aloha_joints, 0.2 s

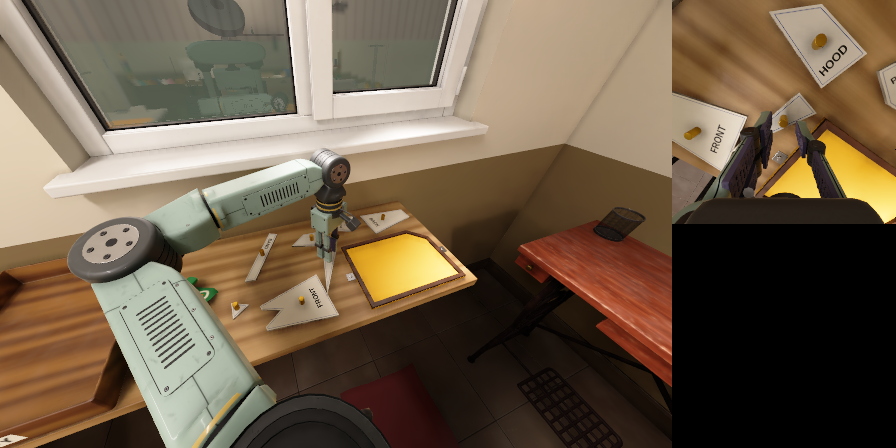R joints -41 102 83 109 76 95 71, 666 -111 53, -3 3 -100, 64 -76 -4, 30. Torso joints 578. Base. Head -14 40. Camera 238 -21 517, 74 -19 -64, -25 -97 0
[-0.718, 1.776, 1.447, 1.906, 1.318, 1.657, 1.234, 0.25, 0.578, 0.000, 0.000, 0.000, -0.251, 0.700]

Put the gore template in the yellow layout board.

[-0.722, 1.770, 1.448, 1.907, 1.319, 1.652, 1.236, 0.25, 0.578, 0.000, 0.000, 0.000, -0.251, 0.700]
